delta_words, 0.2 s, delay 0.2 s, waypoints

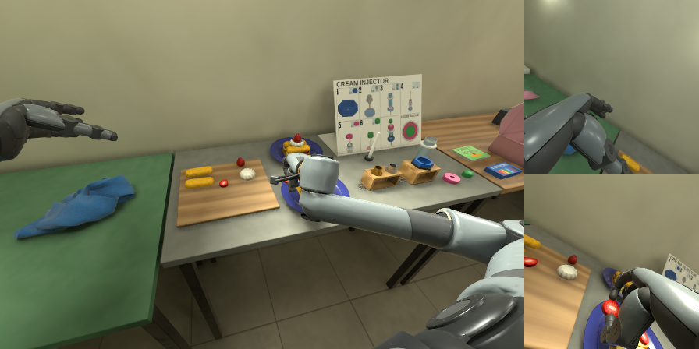R 83 423 497, -10 95 30, 0 -30 95, 12, tips 17 25 107, 26 65 109, 6 44 73, -13 41 65. L -309 171 351, 45 52 73, 83 5 -55, 96, tips 17 13 122, 29 -106 123, 6 -107 125, -18 -107 121. Base. Head -23 39. Camera 502, 0 63 78, 100 0 0

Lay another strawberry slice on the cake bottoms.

R right 50 tipnear 5 cw 15 tipleft 3 close 1t500500500i500498499m500500500r500500499 L right 0 B500500501 E498501
